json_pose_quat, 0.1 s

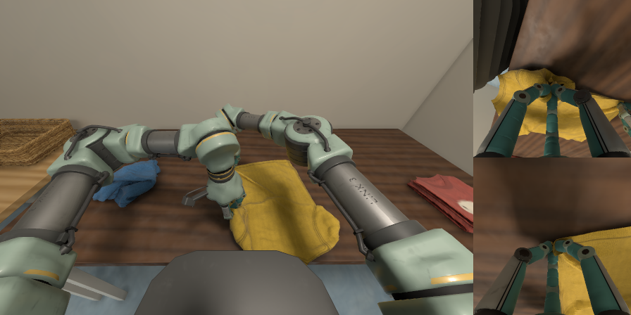R 608 33 817, 0 2 -100, -47 -88 -1, 3, tips 0 -6 148, 10 7 147, -8 6 147. L 359 21 890, 0 -9 -100, 50 86 -8, 1, tips 0 6 147, 6 -6 148, -9 -5 142. Base. Head 0 40. Camera 111 1 1299, 76 0 -65, 0 -100 0
{"right": {"position": [0.608, 0.033, 0.817], "rotation": [0.008, -0.970, 0.245, 0.002], "gripper": 0.003, "thumb": [0.000, -0.006, 0.148], "index": [0.010, 0.007, 0.147], "middle": [-0.008, 0.006, 0.147]}, "left": {"position": [0.359, 0.021, 0.890], "rotation": [0.011, 0.257, 0.965, -0.043], "gripper": 0.001, "thumb": [0.000, 0.006, 0.147], "index": [0.006, -0.006, 0.148], "middle": [-0.009, -0.005, 0.142]}, "base": [0.000, 0.000, 0.000], "head": [0.000, 0.699]}

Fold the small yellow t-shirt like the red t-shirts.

{"right": {"position": [0.606, 0.032, 0.812], "rotation": [0.008, -0.970, 0.244, 0.003], "gripper": 0.047, "thumb": [0.000, 0.028, 0.121], "index": [-0.028, -0.016, 0.111], "middle": [0.030, -0.018, 0.109]}, "left": {"position": [0.360, 0.021, 0.890], "gripper": 0.040, "thumb": [0.000, -0.026, 0.122], "index": [-0.033, 0.019, 0.107], "middle": [0.018, 0.011, 0.119]}}
